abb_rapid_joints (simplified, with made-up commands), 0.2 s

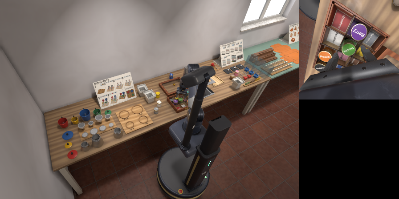R joints 24 56 85 0 38 21, 491 -196 105, 0 0 -100, 71 70 0, 73. Torso joints 589. Base. Camera -594 764 1510, 62 -33 -72, -46 -89 1
MoveAbsJ [24.5,56.4,85.2,0.0,38.0,21.0], v10, fine, tool0;
g_MoveTo 72.5;
Set_torso [589.4];
Set_base [0.0,0.0,0.0];

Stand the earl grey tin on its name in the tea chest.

MoveAbsJ [20.7,51.0,88.3,0.0,40.6,24.7], v300, fine, tool0;
Set_base [0.0,-0.1,0.0];
